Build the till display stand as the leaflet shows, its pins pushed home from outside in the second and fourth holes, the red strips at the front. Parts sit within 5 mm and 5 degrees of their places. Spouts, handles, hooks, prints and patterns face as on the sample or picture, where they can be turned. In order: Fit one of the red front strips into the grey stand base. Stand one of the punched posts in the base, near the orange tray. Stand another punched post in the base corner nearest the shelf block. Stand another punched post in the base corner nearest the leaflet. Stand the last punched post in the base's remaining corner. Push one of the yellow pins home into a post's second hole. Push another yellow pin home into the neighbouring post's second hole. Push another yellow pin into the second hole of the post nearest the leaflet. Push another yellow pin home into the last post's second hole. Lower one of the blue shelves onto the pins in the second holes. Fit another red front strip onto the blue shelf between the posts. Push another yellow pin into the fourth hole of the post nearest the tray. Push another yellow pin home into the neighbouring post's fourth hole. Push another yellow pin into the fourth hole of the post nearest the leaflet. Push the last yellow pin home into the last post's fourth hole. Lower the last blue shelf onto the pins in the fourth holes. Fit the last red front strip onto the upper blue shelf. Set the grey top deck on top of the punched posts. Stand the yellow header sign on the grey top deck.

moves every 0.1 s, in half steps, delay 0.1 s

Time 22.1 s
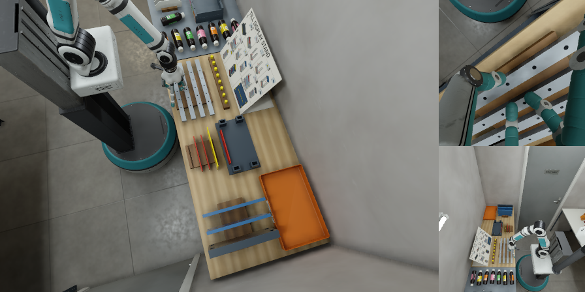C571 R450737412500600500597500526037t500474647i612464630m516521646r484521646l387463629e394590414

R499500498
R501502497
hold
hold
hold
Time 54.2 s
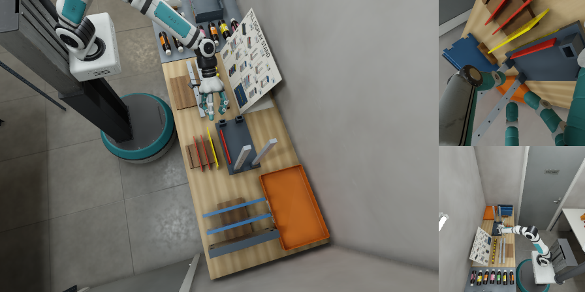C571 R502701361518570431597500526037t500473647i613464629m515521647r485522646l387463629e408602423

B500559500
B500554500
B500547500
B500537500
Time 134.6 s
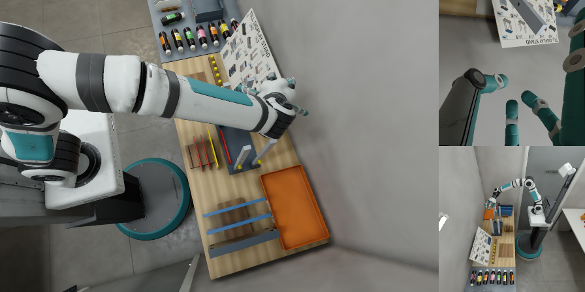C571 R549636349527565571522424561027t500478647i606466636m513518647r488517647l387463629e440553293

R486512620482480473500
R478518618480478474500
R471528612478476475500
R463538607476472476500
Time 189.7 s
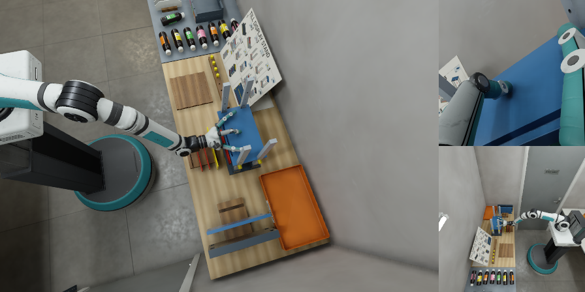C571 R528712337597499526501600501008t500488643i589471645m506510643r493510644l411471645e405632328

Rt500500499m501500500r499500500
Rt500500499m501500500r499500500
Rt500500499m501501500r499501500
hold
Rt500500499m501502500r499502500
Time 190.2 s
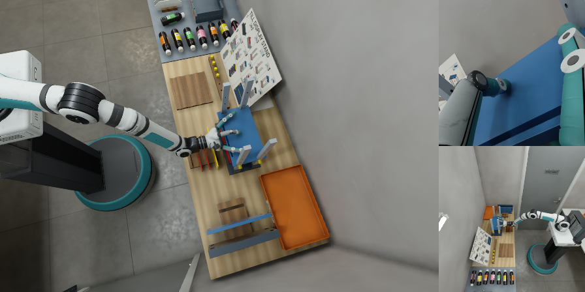C571 R528713337597499526501600501013t500485644i589471645m507511644r492511644l411471645e405634328

hold
Rm501501500r499501500
hold
hold
R498498501500500500500
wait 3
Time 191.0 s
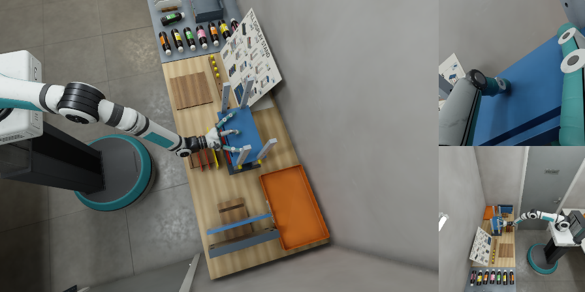C571 R528713337597499526501600501015t500484643i589471645m508512644r491512644l411471645e405633328

R497498495500496500500
R497496490500492500500
R494492485500482500500
R489490483498474501500
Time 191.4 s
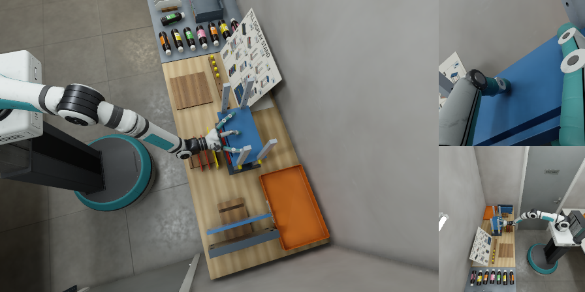C571 R528713337595499530500600501015t500484643i589471645m508512644r491512644l411471645e405634326

R478492484500468500500i503499499m501501500r499501500l497499499
R466494491500464500500t500500501i504499498m501501501l496499498
R457498496499464498500r499501500
R453498498500468500500m501500500l498499499
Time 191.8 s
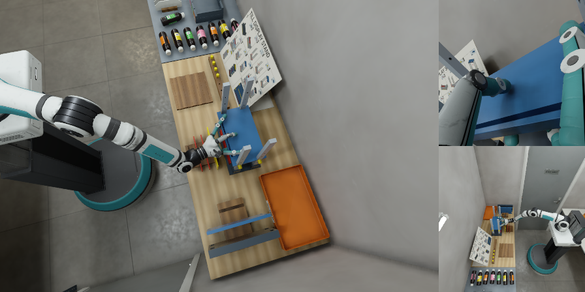C571 R523712335585500552500600500017t500484643i592470644m509514644r490514644l408470644e403635318

R448500496499482503500
R446496492497498504500t500497501i510497494m502502501r499502501l490497494
R444494493496508505500t500495502i513496492m502503502r498502502l489496492
R445492491495514507500t500495502i513496491m502503502r498503502l489496492
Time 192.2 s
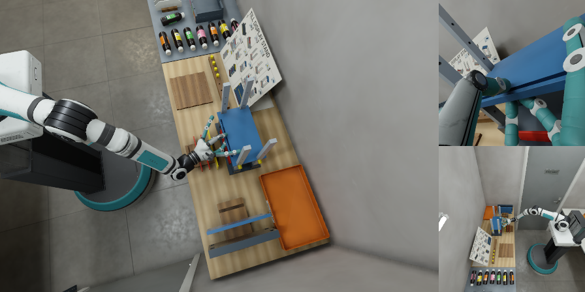C571 R510712333581503558497600498021t500482645i601467639m511515645r489515645l400468639e402627313

R448492492498518508500i509497493l490496492
R451492492501518511500t500500501i508498493m500500501r500500501l491497492
R453492500511520517500t500499500i506498494
R454490507524524524500t500506497i503499497m497495497r504495497l499500499
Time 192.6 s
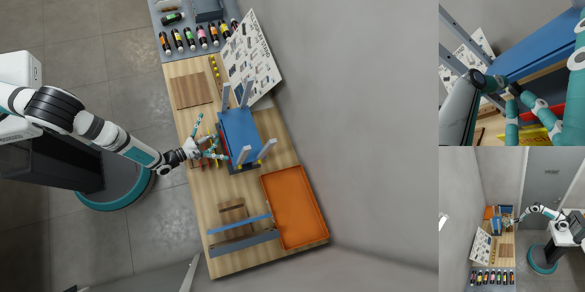C571 R500711331588510547488599502025t500479646i611464631m512516647r488517647l389464631e401613314

R449494511533530528500t500501500i502499498m499499500r501499500l498499499
R448500512537534528500t500501500m499499499r501498499
R446504513538534529500t500506497i501500499m496494497r504494497l503501503
R448506512538534529500t500514492i496501503m492488493r509488493l506502505
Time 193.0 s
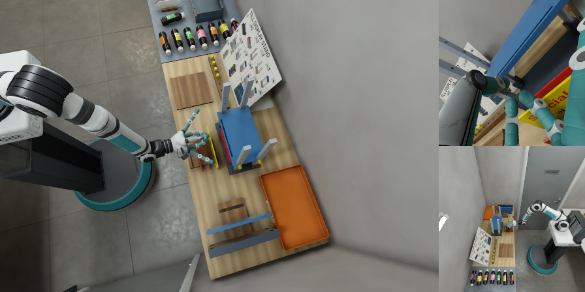C571 R490711333594518531473592528020t500482645i611464630m510514646r489514646l387463629e400605319

R448508514538534529500t500513492i493502506m492489493r508489493l506502505
R448510514538534529500t500494505i504499496m503505504r496505504l497499497
R448510512538534529500t500492505i506498494m501505503r498505503l497499497
R446510513538536529500t500490506i504499497m504508504r496508504l495499496
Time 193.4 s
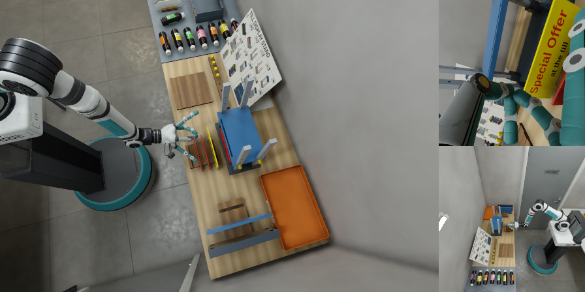C571 R478714335593535512466569564011t500486644i607465634m508510644r492510645l390464631e397593330

R446510513537536530500i504499497
R446510513536536529500m502503502
R446510513537536528500i504499496
R447510515537536528500
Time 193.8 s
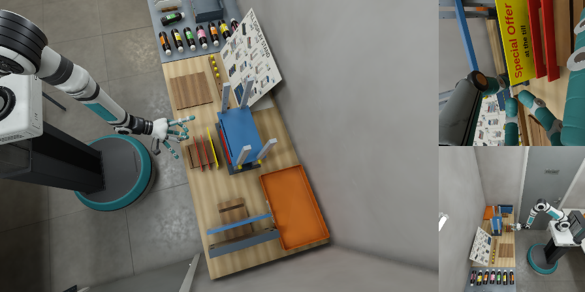C571 R467717338586550501474544586020t500482646i609465633m511514646r489514646l387464629e394586336

R446510513536538529500i504499496
R446510513536538529500
R446510513537538528500
R446510513536538529500
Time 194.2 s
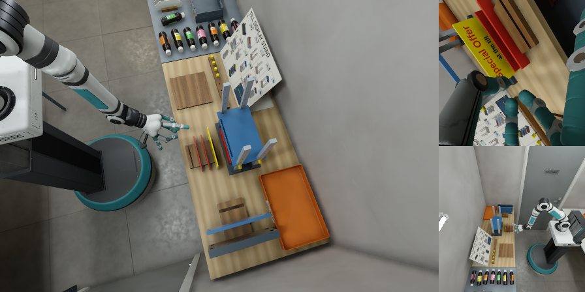C571 R455720341573568495494514599020t500482646i610465632m511514647r489514646l387464629e389579342

R446510513536538529500
R447508515535538527500
R445510516533540528500
R445510516532542530500
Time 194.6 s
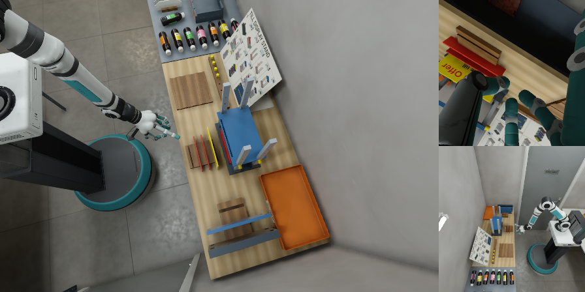C571 R441724345554584496528487595020t500482646i610465632m511514647r489514646l387464629e384572344

R445510516531542529500
R446510518528542528500
R444508518525544530500
R447508519520544530500
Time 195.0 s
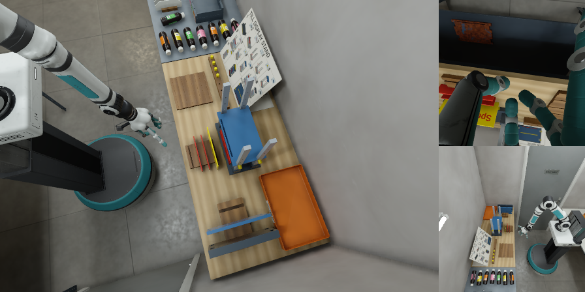C571 R431726348536593500556478580020t500482646i610465632m511514647r489514646l387464629e382569345

R462506514514534522500
R477502508507520512500
R485500506505514509500
R485500506504512507500
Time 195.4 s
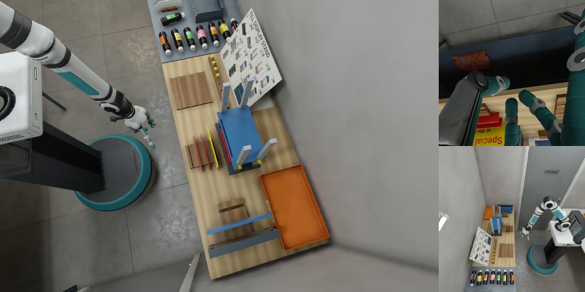C571 R423727351523597502575481563020t500482646i610465632m511514647r489514646l387464629e381568346

R485502506504512507500
R485502506502512508500
R485500506502512508500
R480500509501518511500
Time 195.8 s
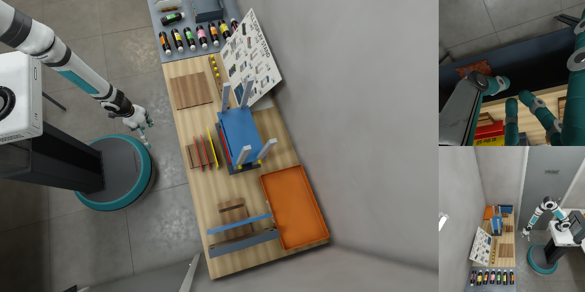C571 R420728353517598503582484555020t500482646i610465632m511514647r489514646l387464629e381568347

R469504514500530518500
R460506519500538521500
R462504518499536519500
R468502512500528516500
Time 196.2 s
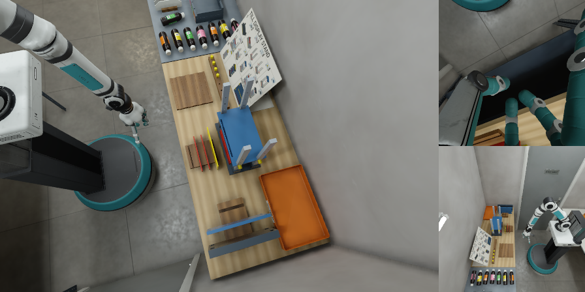C571 R413729356505600500593495535020t500482646i610465632m511514647r489514646l387464629e380569350

R482500505500514509500
R494500501499504503500
hold
hold
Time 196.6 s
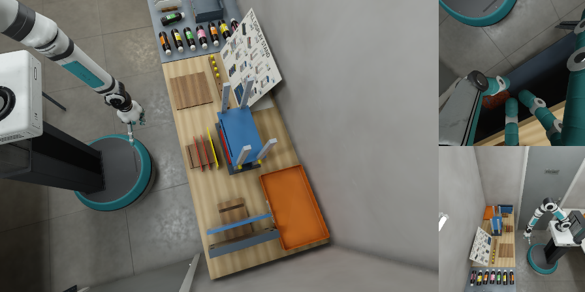C571 R409729358500600499596501526020t500482646i610465632m511514647r489514646l387464629e380569352

hold
B504496500
B510489500
B517481500
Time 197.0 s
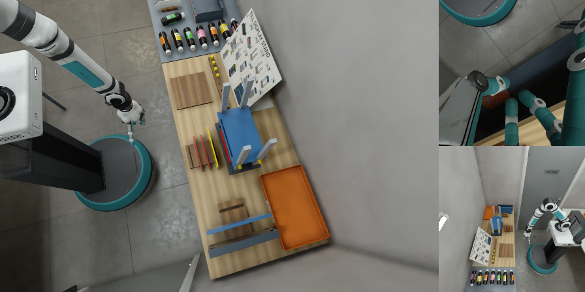C571 R410729357500600499596500526020t500482646i610465632m511514647r489514646l387464629e381569351

B524473500
B531466500
B536461500
B539456499
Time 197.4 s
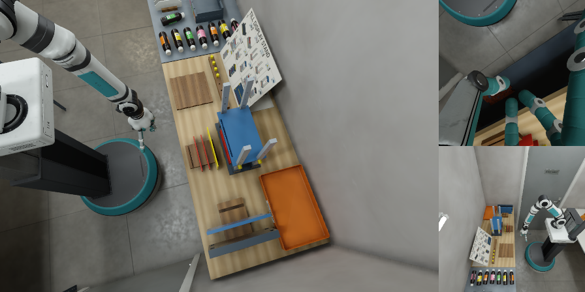C571 R425729348500600499596500526020t500482646i610465632m511514647r489514646l387464629e394569343

B542453499
B544451500
B545450500
B545450500
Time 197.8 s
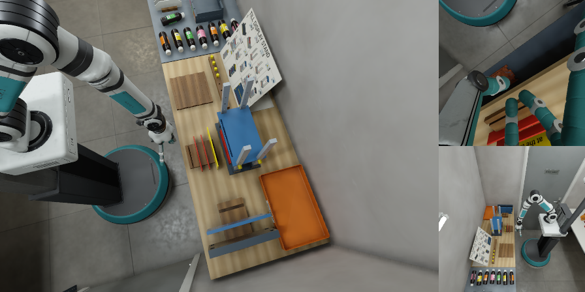C571 R448729333500600499596500526020t500482646i610465632m511514647r489514646l387464629e416569329

B544452500
B541455500
B537459499
B532464499
